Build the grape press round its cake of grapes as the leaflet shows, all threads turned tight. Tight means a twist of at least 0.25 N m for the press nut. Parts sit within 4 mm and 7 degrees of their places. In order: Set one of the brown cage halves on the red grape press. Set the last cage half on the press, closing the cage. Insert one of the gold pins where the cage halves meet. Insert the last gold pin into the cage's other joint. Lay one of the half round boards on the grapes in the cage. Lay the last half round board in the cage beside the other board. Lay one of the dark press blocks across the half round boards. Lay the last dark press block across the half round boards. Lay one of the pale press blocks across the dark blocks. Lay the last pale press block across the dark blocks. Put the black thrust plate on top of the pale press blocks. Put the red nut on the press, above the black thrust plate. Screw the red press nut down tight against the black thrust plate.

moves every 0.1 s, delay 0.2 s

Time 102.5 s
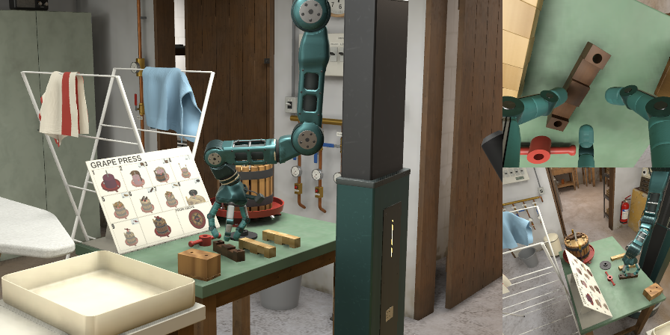C510 R483642746487598485418481446050t500467652i529517652m470517653e541570739

R500501500
R499503501501500498500
R499506501501500494500
R497511501502500489500
R496516501503500486500
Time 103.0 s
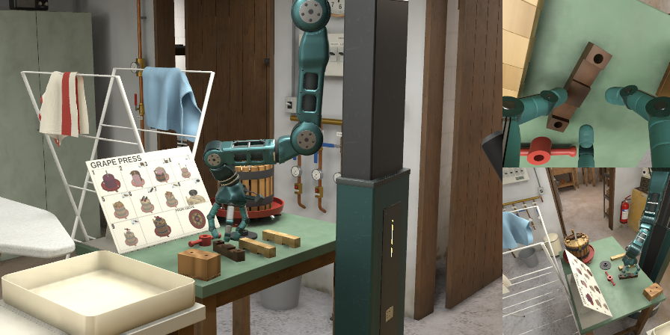C510 R483643746489598486418483446050t500467652i529517652m470517653e540570739

R496519500503500488500
R499519500502500492500t500502500i498499500m503498499
R501516500t500505500i496498500m505497499
R501510500m505497500
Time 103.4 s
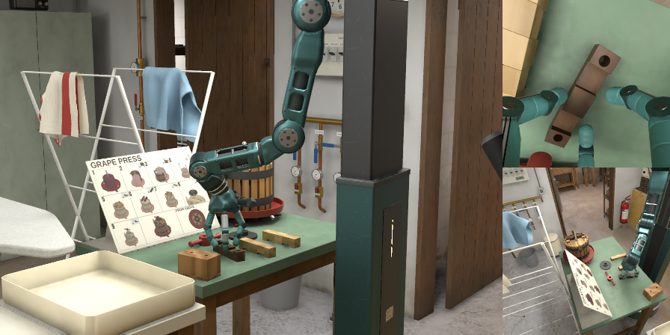C510 R482649746505599489416499445050t500467652i529517652m470517653e528568739

R500505500t500505500i496498500
Rt500505500i496498500m504498500
Rt500499500i496498500m504498500
Rt500502499i498499499m503498499
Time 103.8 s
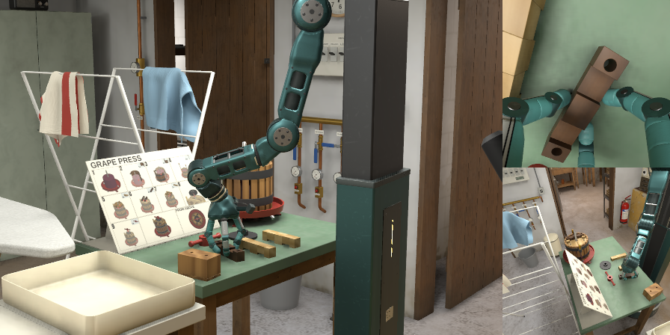C510 R483653746507599490416500445040t500472653i525514652m475514653e524568739

Rt500506497i494497497m506496497
Rt500511496i491495496m509495496
R501499500
R500495500m507495497
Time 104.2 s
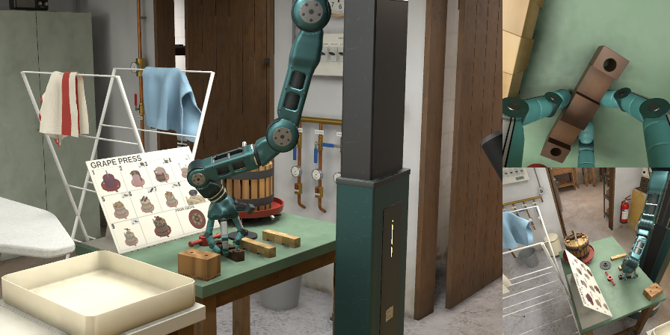C510 R482653746507599490416500445036t500472652i522513651m478513652e524568739

R500490501i495496498m506496497
R499484507500499504500i495496498m506496498
R498479517500499508500i495496498m505495498
R493476533501502510500t500510497i495495498m505495498
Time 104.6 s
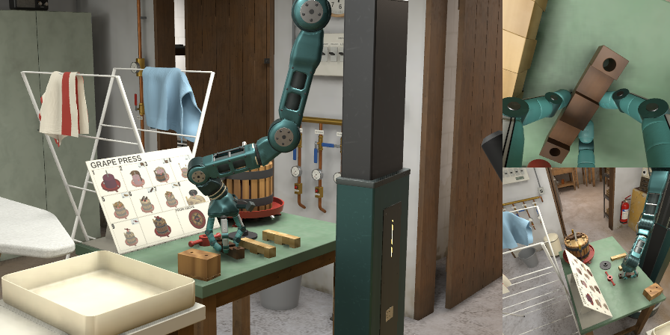C510 R482651746506599490416500445034t500472652i521512651m480512651e525568739

R486476547502505511500i496495498m505495498
R478482554500510507500i496495498m505495498
R473489555497515501500i496495498m504495498
R469495551495520497500i496494498m504494498
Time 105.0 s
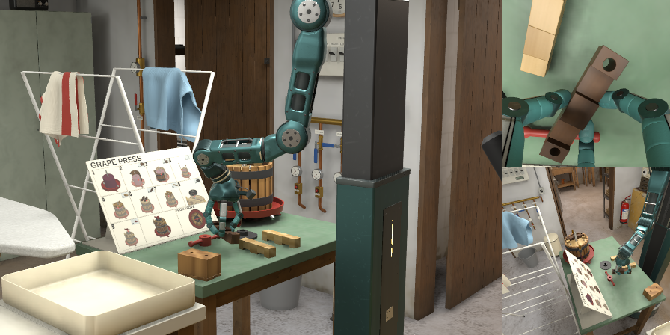C510 R478641761492599491415488448034t500472652i521512651m480512651e531569741

R471498545494525495500i496494498m504494498
R478499536495530493500i497494498m504494498
R484498528496533493500i497494498m504494497
R491497520497535493500i497494498m504493497
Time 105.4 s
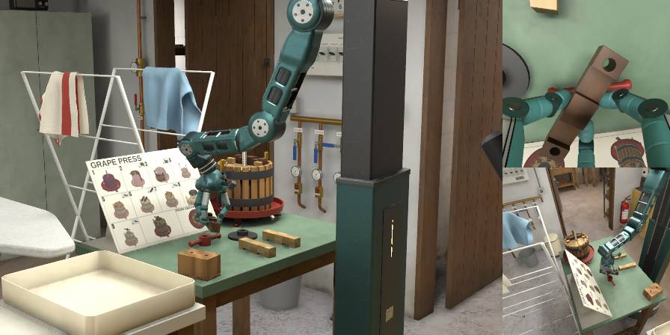C510 R467639781492599486403489478034t500472652i521512651m480512652e513563753

R494496515498536494500i497494498m503493497
R496495513499536495500i497493498m503494498
R496494513499536497500i498493498m503494498
R497494513499536498500i498493498m502493498
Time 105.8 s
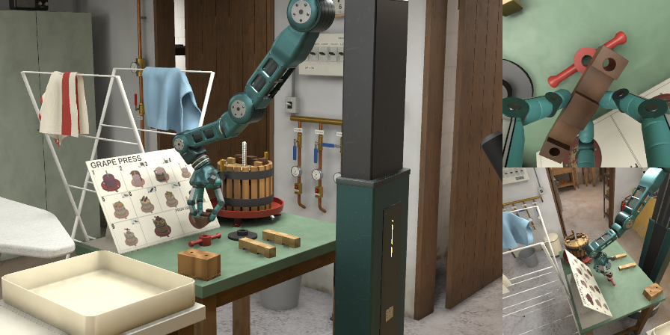C510 R463638789494599485404498527034t500472652i521512651m480512651e498551768

R498494513499536498500i498493498m502493498
R498494512499536498500i498493498m502493498
R498493512499536499500i498493498m502493498
R499492512499536500500t500511496i498493498m502493498
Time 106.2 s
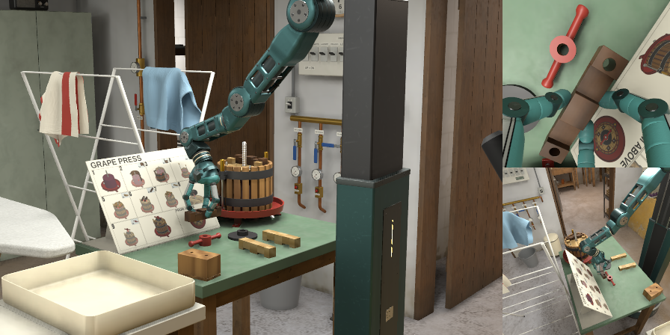C510 R461636794490599488429502571034t500472652i521512651m480512651e498547775

R500492512500536501500i499493498m501493498
R502488512500536502500i498493498m501493498
R505483512500535502500i498493498m502493498
R508476514500535502500i498493498m502493498
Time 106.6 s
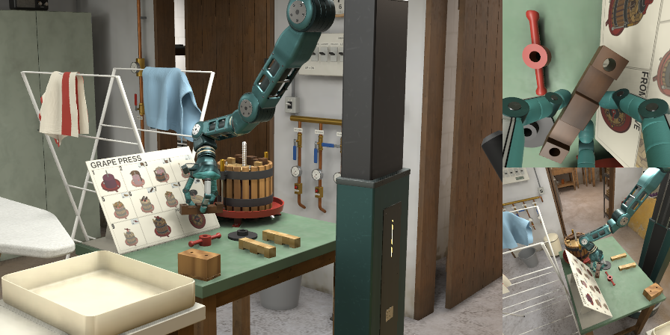C510 R461633799485599494473502596034t500472652i521512651m480512651e506552776

R508470518500535502500i498493499m502493499
R508464523499533501500i498493499m502493499
R507460529498531500500i498493498m502493499
R506457534498529499500i498493498m502493498
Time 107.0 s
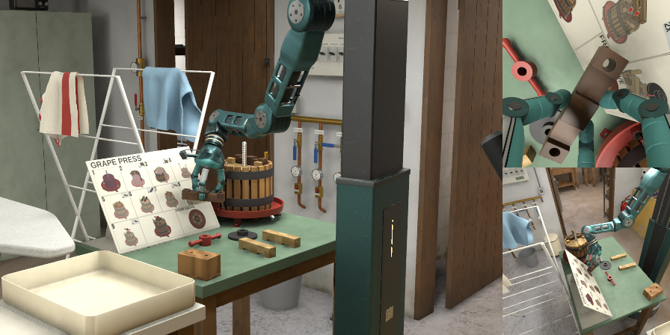C510 R463622806481598502522502598034t500472652i521512651m479512651e517559771

R506456538498527499500i498493498m502493498
R507455541498525499500i498493498m502493498
R509456542498523499500i498493498m502493498
R515462545498520499500i498493498m502493498
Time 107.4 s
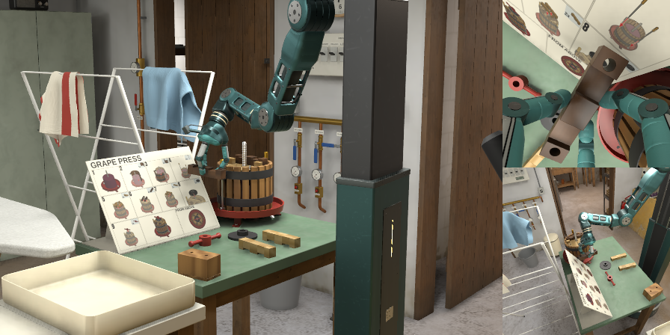C510 R466605820484599506558505581034t500472652i521512651m480512651e520558774

R523471547499516499500i498493498m502493498
R531485549499510499500i498493498m501493498
R536498547i498493498m501493498
R537511540500497499500i499493498m502493498
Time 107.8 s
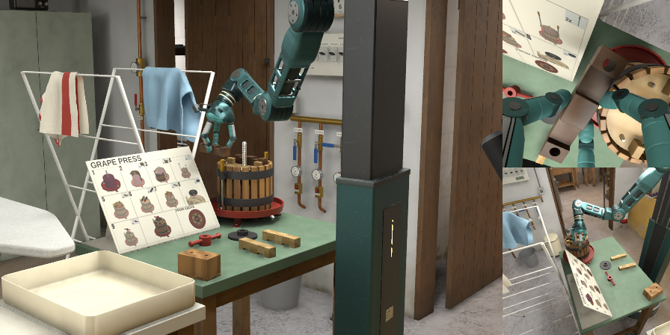C510 R473590839487599507577506563034t500472652i521512651m480512651e520552786

R534519530500490498500i499493499m502493499
R526520519501488498500i498493499m502493499
R518518511501489499500i498493499m502493499
R509514504i498493498m502493498
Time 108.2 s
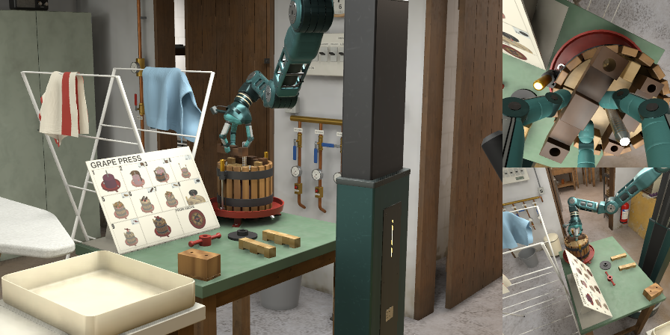C510 R488595854488599505573505568034t500472652i521512651m479512651e525543798

R503509501i498493498m502493498
R500504500i498493498m502493498
Ri498493498m501493498
Ri498493498m501493498
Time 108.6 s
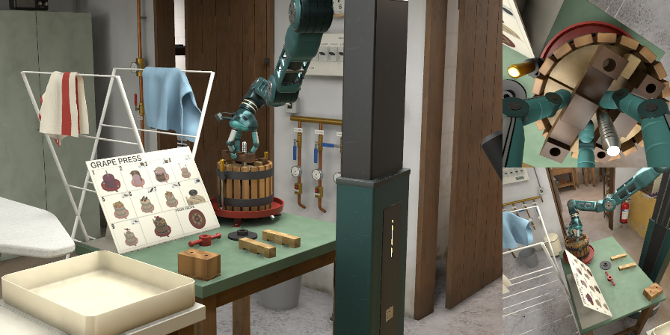C510 R491601856488599505568504573034t500472652i521512651m480512652e526539802

Ri498493498m501493498
R500500500500499500500i499493498m502493498
R500502500501499499500i499493498m502493499
R500503500501499499500i498493498m501493499
